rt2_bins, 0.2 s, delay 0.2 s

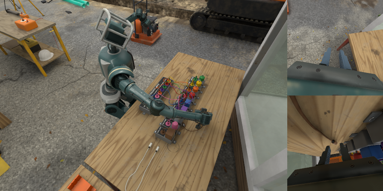R 586 -441 40, 36 67 -65, -88 47 0, 31. L 407 451 306, 57 24 -79, 40 -92 1, 27. Base. Camera 77 -1037 988, 9 67 -74, 98 -19 -4

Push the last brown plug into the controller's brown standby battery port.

0 130 132 122 128 128 128 183 128 128 128 128 128 128 194 128 128 128
